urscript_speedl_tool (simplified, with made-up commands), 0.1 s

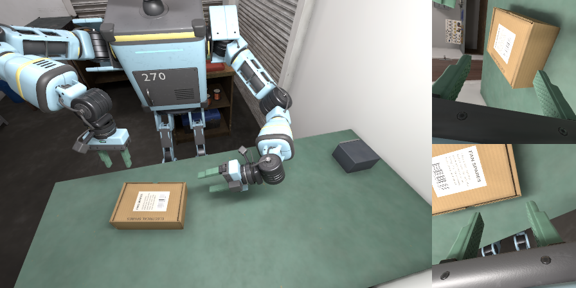R -326 500 384, 0 99 -16, -100 0 1, 55. L -36 549 339, -93 37 2, 37 93 -1, 80. Base. Camera 701, -1 73 68, 100 1 0

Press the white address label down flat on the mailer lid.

right: speedl(in_tool([-0.003, 0.002, -0.010, -0.03, 0.03, 0.00]), a=5)
right: rq_move(70)
left: speedl(in_tool([0.000, 0.000, 0.000, 0.00, 0.00, 0.00]), a=5)
left: rq_move(70)
set_base([0.000, 0.000, 0.00])
